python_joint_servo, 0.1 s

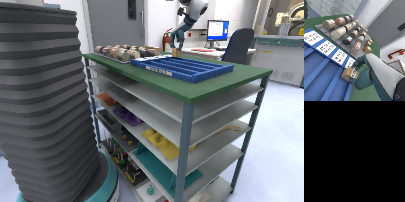R joints 8 65 70 99 -79 -76, 375 -558 960, 0 0 -100, 59 81 0, 24, tips 15 27 124, 23 67 125, 6 66 125, -10 43 56, -22 42 50. Torso joints 453. Base. Camera -573 -652 1060, 89 22 -41, 24 -97 1
arm.servo_j([0.146, 1.127, 1.226, 1.722, -1.371, -1.323])
arm.gripper.move(0.024)
arm.move_thumb(0.015, 0.027, 0.124)
arm.move_index(0.023, 0.067, 0.125)
arm.move_middle(0.006, 0.066, 0.125)
arm.move_ring(-0.010, 0.043, 0.056)
arm.move_little(-0.022, 0.042, 0.050)
torso.move(0.453)
base.move(0.000, 0.000, 0.000)

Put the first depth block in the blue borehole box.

arm.servo_j([0.177, 1.069, 1.183, 1.663, -1.379, -1.353])
arm.gripper.move(0.009)
arm.move_thumb(0.017, 0.059, 0.111)
arm.move_index(0.021, 0.050, 0.119)
arm.move_middle(0.005, 0.049, 0.118)
